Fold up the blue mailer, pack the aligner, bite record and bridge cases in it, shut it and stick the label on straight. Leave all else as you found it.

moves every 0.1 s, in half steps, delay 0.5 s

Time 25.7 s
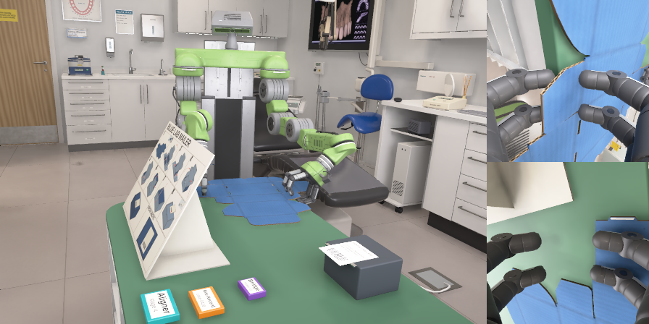C515 R467611548505587451491549587043t518470631i518529631m482529631r482470631e449583649 L544614561432571481431429482018t518516630i518482630m482482630r482517630e560571645

L494486501503510490500t500497500m500499500r500500501
L493486502503510490500t500496500r500501500
L493488502500508490500
L495490504496506492500t500497500
Ri500504501m500504502 L498494503494504495500t500501500m500501499r500499499
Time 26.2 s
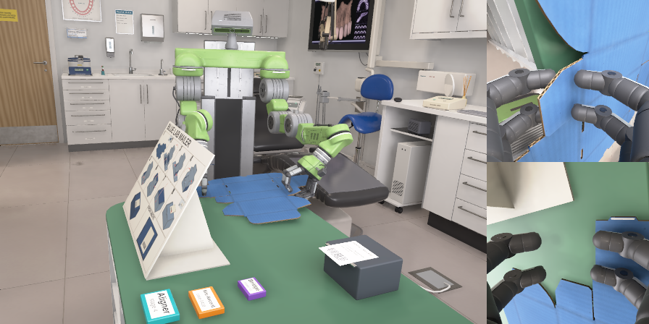C515 R467611548505587451491549587043t518470631i518529631m482529631r482470631e449583649 L543611561439578489422438489013t518512631i518482630m482487631r482511631e558566641

L499496504490502500500t500495496i500513494m500513493r500487493
L500496507480502503500t500487490i500523486m500523485r500477484
Rm500504501 L499496512470504503500t500483486i500528479m500528478r500472477
L504494515463506502500t500486488i500523483m500523482
L507492518458508503500i500521485m500521484
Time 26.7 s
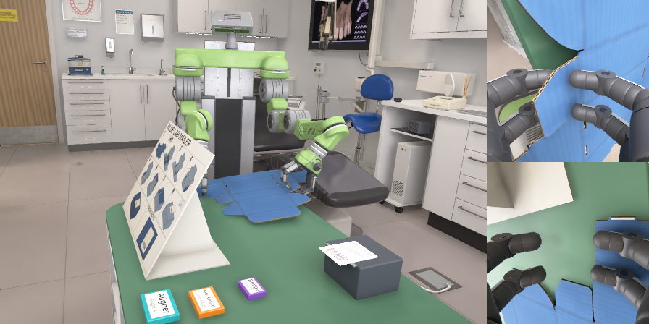C515 R467611548505587451491549587044t518470631i518530631m482530631r482470631e449583649 L542608562444583492417444495011t518508631i518481631m482485631r482511631e556563641

L507494518453510502500
Rm500503501 L507496518453510502500r500473477
L507498518453512502500
L508498516453516502500
L509500514455518504500
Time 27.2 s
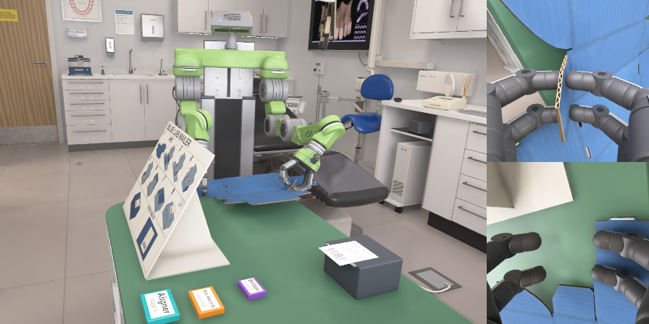C515 R468611548505587451492549587044t518470631i518530631m482530631r482470631e449583649 L541607564441576471419443514000t518504628i518489627m482493628r482509629e555577653

Rm500502501 L508502513456520502500r500472475
L509504514456522502500
Ri500505501 L510502513456522499500
L509502512457522498500
L509504512458524496500
